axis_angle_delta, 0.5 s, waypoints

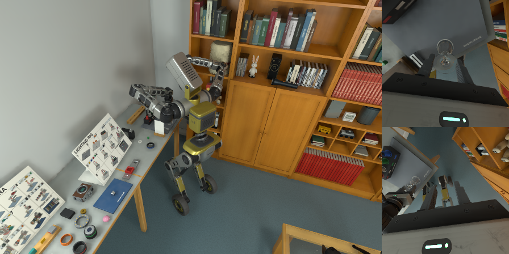R 360 -230 312, 0 0 -100, -11 -99 0, 42. L 326 4 113, 1 -1 -100, -26 -97 0, 51. Base. Camera -973 930 1227, 58 -53 -62, -65 -76 3

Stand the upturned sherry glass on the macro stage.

right position: 0.0 0.0 0.0
left position: 0.0 0.0 -0.5; gripper: 6.6
base: 0.0 0.0 0.0
